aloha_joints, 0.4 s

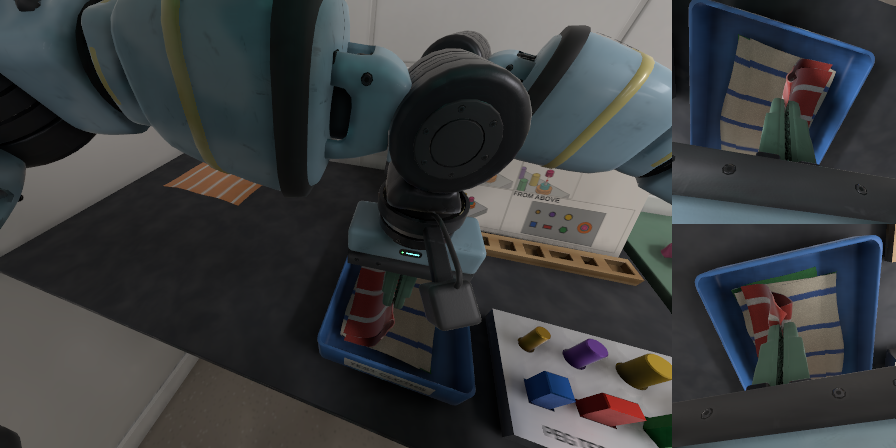R joints 134 22 -84 84 98 -99 -106, 561 -92 101, 1 2 -100, -19 -98 -2, 2. L joints 149 7 -94 104 115 -83 84, 385 -49 101, -1 -2 -100, 18 98 -2, 2. Torso joints 296. Base. Head 6 43. Camera 230 8 362, 73 7 -68, 10 -100 0
[2.607, 0.121, -1.641, 1.810, 2.008, -1.442, 1.470, 0.02, 2.339, 0.388, -1.470, 1.465, 1.717, -1.735, -1.850, 0.02, 0.296, 0.000, 0.000, 0.000, 0.098, 0.752]

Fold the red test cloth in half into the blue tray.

[2.598, 0.107, -1.648, 1.805, 1.997, -1.432, 1.478, 0.03, 2.329, 0.403, -1.472, 1.481, 1.709, -1.727, -1.852, 0.03, 0.296, 0.000, 0.000, 0.000, 0.098, 0.752]
